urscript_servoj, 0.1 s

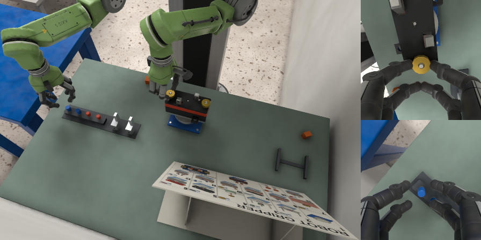R joints 18 1 35 66 135 127 -20, 498 -337 880, 0 0 -100, -72 70 0, 29, tips 19 -23 146, 18 22 146, -18 22 147, -18 -23 147. L joints -31 -18 49 80 121 146 -38, 393 11 929, -1 0 -100, 98 -18 -1, 22, tips 19 20 146, 18 -19 146, -18 -5 141, -18 7 142. Torso joints 800. Base. Camera 834 206 1603, -46 -15 -88, -30 95 -1
servoj([0.3207, 0.0188, 0.6163, 1.1450, 2.3495, 2.2226, -0.3421]) # right
rq_move(197) # right
set_thumb([0.019, -0.023, 0.146]) # right
set_index([0.018, 0.022, 0.146]) # right
set_middle([-0.018, 0.022, 0.147]) # right
set_ring([-0.018, -0.023, 0.147]) # right
servoj([-0.5361, -0.3161, 0.8636, 1.4032, 2.1187, 2.5536, -0.6691]) # left
rq_move(210) # left
set_thumb([0.019, 0.020, 0.146]) # left
set_index([0.018, -0.019, 0.146]) # left
set_middle([-0.018, -0.005, 0.141]) # left
set_ring([-0.018, 0.007, 0.142]) # left
set_torso([0.800])
set_base([0.000, 0.000, 0.0000])

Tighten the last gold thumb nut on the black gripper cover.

rq_move(196) # right
set_thumb([0.018, -0.023, 0.146]) # right
set_index([0.018, 0.023, 0.146]) # right
set_middle([-0.018, 0.023, 0.146]) # right
set_ring([-0.018, -0.023, 0.146]) # right
servoj([-0.5380, -0.4006, 0.9691, 1.3578, 2.1593, 2.4982, -1.1309]) # left
rq_move(240) # left
set_thumb([0.019, 0.003, 0.140]) # left
set_index([0.018, 0.006, 0.136]) # left
set_middle([-0.018, 0.005, 0.137]) # left
set_ring([-0.018, -0.003, 0.137]) # left
set_base([0.000, 0.000, 0.0001])
